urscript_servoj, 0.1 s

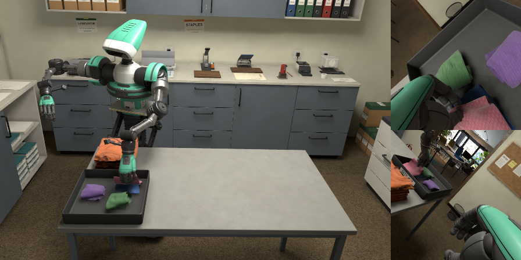R joints 97 89 -95 121 103 -34 -18, 471 -245 218, 24 21 -95, 71 64 31, 26, tips 15 27 124, 21 67 125, 4 68 125, -13 68 122, -27 70 110. L joints 69 23 -38 40 36 -74 22, 674 323 76, -24 -8 -97, -92 -30 26, 0, tips 16 -44 122, 21 -59 126, 4 -57 125, -13 -51 122, -27 -54 109. Torso joints 286. Base. Camera 1856 1042 1012, -86 -27 -44, -32 95 3
servoj([1.6869, 1.5519, -1.6542, 2.1147, 1.7922, -0.5856, -0.3073]) # right
rq_move(186) # right
set_thumb([0.015, 0.027, 0.124]) # right
set_index([0.021, 0.067, 0.125]) # right
set_middle([0.004, 0.068, 0.125]) # right
set_ring([-0.013, 0.068, 0.122]) # right
set_little([-0.027, 0.070, 0.110]) # right
servoj([1.1983, 0.4089, -0.6618, 0.6985, 0.6237, -1.2900, 0.3856]) # left
rq_move(255) # left
set_thumb([0.016, -0.044, 0.122]) # left
set_index([0.021, -0.059, 0.126]) # left
set_middle([0.004, -0.057, 0.125]) # left
set_ring([-0.013, -0.051, 0.122]) # left
set_little([-0.027, -0.054, 0.109]) # left
set_torso([0.286])
set_base([0.000, 0.000, 0.0000])

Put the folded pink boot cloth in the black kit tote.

set_middle([0.004, 0.067, 0.125]) # right
servoj([1.1874, 0.4115, -0.6623, 0.7062, 0.6171, -1.2666, 0.3922]) # left
set_thumb([0.019, -0.069, 0.109]) # left
set_index([0.020, -0.040, 0.119]) # left
set_middle([0.004, -0.050, 0.122]) # left
set_base([0.000, 0.000, -0.0001])
